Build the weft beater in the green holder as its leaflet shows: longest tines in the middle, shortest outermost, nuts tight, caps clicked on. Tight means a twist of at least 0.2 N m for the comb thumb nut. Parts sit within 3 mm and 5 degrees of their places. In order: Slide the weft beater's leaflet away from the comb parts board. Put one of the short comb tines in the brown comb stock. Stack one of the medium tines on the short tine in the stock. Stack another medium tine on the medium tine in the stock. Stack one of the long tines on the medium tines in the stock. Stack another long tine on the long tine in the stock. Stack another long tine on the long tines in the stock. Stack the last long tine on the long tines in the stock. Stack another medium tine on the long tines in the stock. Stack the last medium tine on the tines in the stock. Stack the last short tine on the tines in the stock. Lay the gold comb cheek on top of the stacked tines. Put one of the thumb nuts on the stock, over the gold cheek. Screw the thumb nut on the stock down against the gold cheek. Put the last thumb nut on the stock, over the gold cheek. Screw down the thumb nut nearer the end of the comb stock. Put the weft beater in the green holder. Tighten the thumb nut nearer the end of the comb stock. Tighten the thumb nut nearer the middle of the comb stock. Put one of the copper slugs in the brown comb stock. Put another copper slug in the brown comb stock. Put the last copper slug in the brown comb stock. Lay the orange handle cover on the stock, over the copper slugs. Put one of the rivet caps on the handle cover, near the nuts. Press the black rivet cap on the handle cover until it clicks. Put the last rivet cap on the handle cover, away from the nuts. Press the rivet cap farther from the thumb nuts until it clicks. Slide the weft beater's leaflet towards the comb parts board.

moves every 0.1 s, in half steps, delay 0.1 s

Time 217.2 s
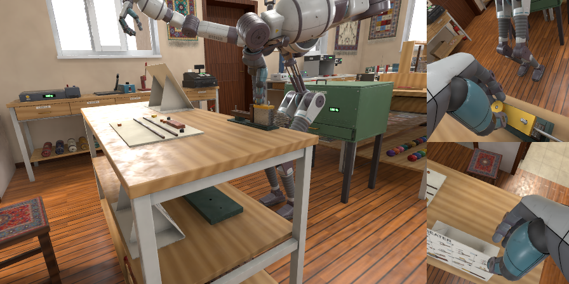C517 R388437653554584503426550456029t521533653i530583654m506583654e468427710 L542530475501600500484500401021t522462653i534422654m509420654e635451477

L500498500499448496500
L502498499499420496500m500499500
L502496499500402497500
L504496499500392500500
L503496500500390503500t501500500i500501500
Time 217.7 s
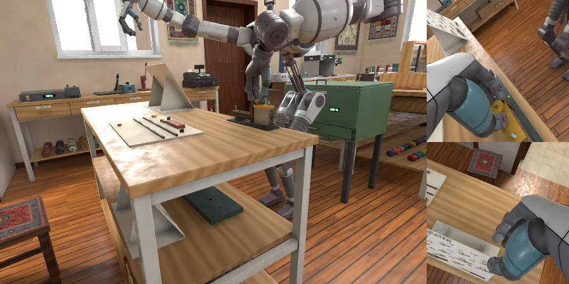C517 R388437653554584503426550456029t521533653i530583654m506583654e468427710 L542530475505600501535499406023t522462652i533420654m509418654e648453479

L503496500500398503500t500501501
L501496502500408503500
L500496500498414504500
Re498500501 L500498500498422504500i500501500e565516529
L501498502498428504500
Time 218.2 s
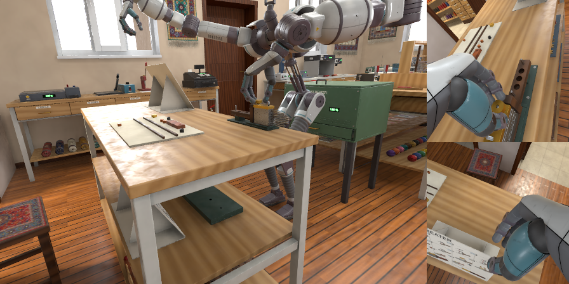C517 R388437653554584503426550456029t521533653i530583654m506583654e468427710 L543530475504600503594498467023t522463653i534420654m509418654e672457486

L498498501500428503500
L503502503498428501500
L501500502498432501500
L498500501497434500500i499501499
L500502500497432500500i499502499
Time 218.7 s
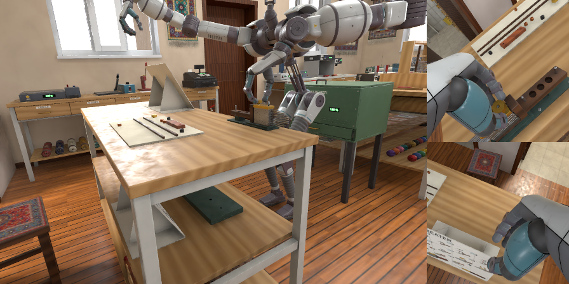C517 R388437653554584503426550456029t521533653i530583654m506583654e468427710 L543529476500600504594499533024t522463653i534420654m509418654e681459490

L498500501498428501500
L500500503498424501500
L500502503497416500500
L500504500497408497500
L498504501499402498500
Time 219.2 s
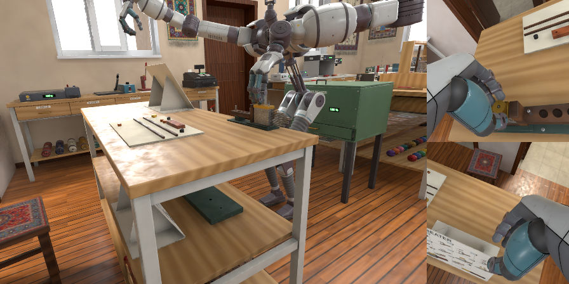C517 R388437653554584503426550456029t521533653i530583654m506583654e468427710 L543529476497600502552500586024t522463653i533420654m509418654e675457487

L498504501499396498500
L497504503499392496500i500502500e364476462
L497506503499390496500
L498504501498400494500
L498506501501418494500t501499499i500499500
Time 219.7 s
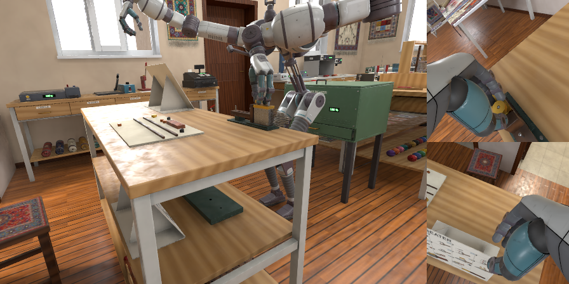C517 R388437653554584503426550456029t521533653i530583654m506583654e468427710 L543530476495600499471499596023t521464653i533421654m509418654e647453479

L498504501501446494500
L500504500502474496500
hold
Lt501498500
Lt501502501i500498501
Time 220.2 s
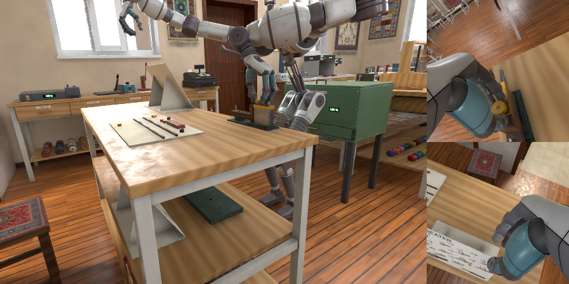C517 R388437653554584503426550456029t521533653i530583654m506583654e468427710 L543531476497600498434500575024t521464652i533421654m509418654e634452477

L498500501t500502501i500501501m500503500
L496496501t500503501i500503501m500504501e494490499
L496494501502502499500i500504500m500505500
Lt500496499i500502499m500501499
L501498502502504499500t500491499i500503499m500502499
L500498500500504500500t501487497i499505498m500503498
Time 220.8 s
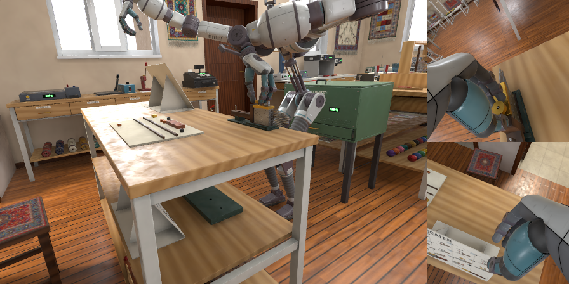C517 R388437653554584503426550456029t521533653i530583654m506583654e468427710 L542530476498600498435500576023t522466653i534422655m509422654e633451477

L500498500500520500500m500504499
L500500500500544500500t500494498m500502499
L501500502501570502500i500504499
L503500500503592503500
L503498500503606503500t500494499m500503499
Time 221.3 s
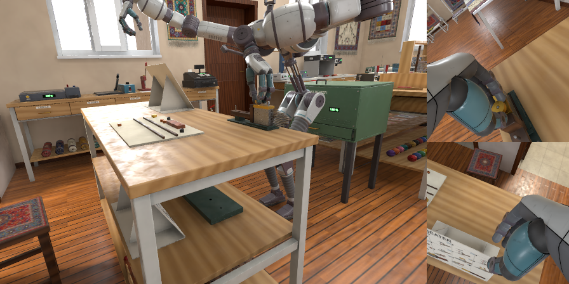C517 R388437653554584503426550456029t521533653i530583654m506583654e468427710 L542530476499600499460500591017t522461652i533423654m509423654e641452478

L503498500503612503500t501493499i499505499
L502498499501608504500t501491498m500504499
L502498499501600504500i499506499
L500498500501592504500e589518538
L500500500504584505500i499506498
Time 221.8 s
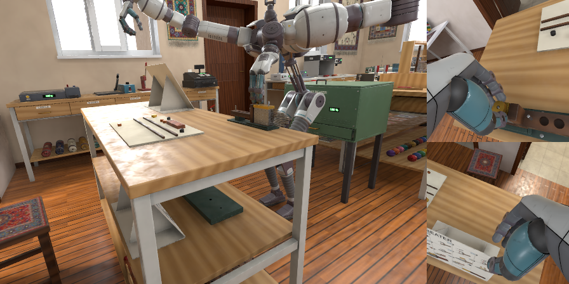C517 R388437653554584503426550456029t521533653i530583654m506583654e468427710 L542530476499600502542499591017t522460653i534423654m509423654e670457485

L500500500504578505500
L500500500504572502500
L500498500504570502500
L500498500503568503500
L499498498503566503500
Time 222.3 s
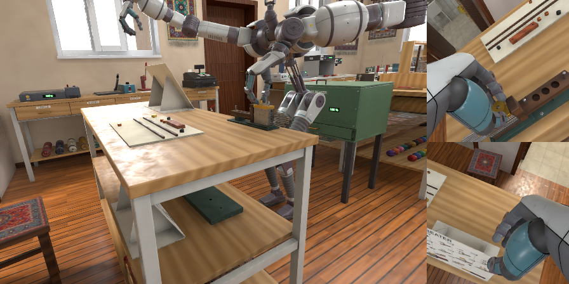C517 R388437653554584503426550456029t521533653i530583654m506583654e468427710 L543530476501600503594498535016t521460653i534424654m509423654e680459490

L497498500501566502500
L497498500501568502500
L498498501503568500500
L497498500502572499500
L497498500502580499500
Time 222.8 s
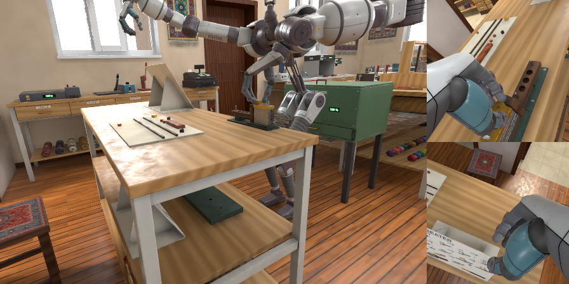C517 R388437653554584503426550456029t521533653i530583654m506583654e468427710 L542530475501600504597500477016t522461653i534424654m509424654e675457487

L498500501502590499500
L498500501502600499500e400486466
L498500501502606499500
L498498501502610499500e379482473
L498500501500604497500
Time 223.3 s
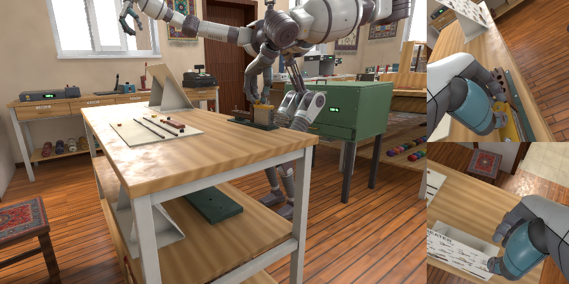C517 R388437653554584503426550456029t521533653i530583654m506583654e468427710 L542530475503600502550501413017t522461653i534424654m509424654e654455480

L498498501499574496500
L501498502499542496500
L501498502500526497500
L500500500499524498500
L500498500499522498500t499494498i499503499m500501499
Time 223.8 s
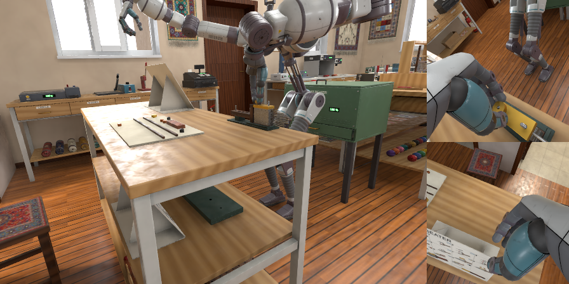C517 R388437653554584503426550456029t521533653i530583654m506583654e468427710 L542530475503600501496501400016t522461653i534424654m509424654e637453477

L500498500499520498500t499493498i499504499e477492498
Lt500491498m500503499
L501498502499504498500t500494499i499504499m500502500
Lt500493498
Lt499494498
